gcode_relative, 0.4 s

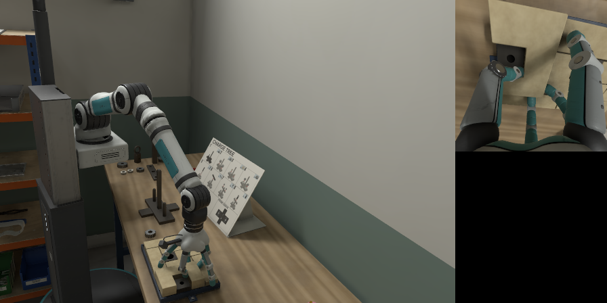R 142 -657 52, -4 1 -100, 83 55 -2, 48, tips 0 -31 146, 89 -29 145, 19 26 146, -18 26 146, -89 -29 145. Base. Camera -337 -1422 797, 58 74 -35, 80 -59 7

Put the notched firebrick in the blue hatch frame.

G91 G1 X0.2 Y0.0 Z-0.3 A0.0 B0.0 C0.0 S50.1
M100 (thumb) 0.0 -20.0 8.9
M100 (middle) 12.8 15.1 8.1
M100 (ring) -11.8 13.3 6.1
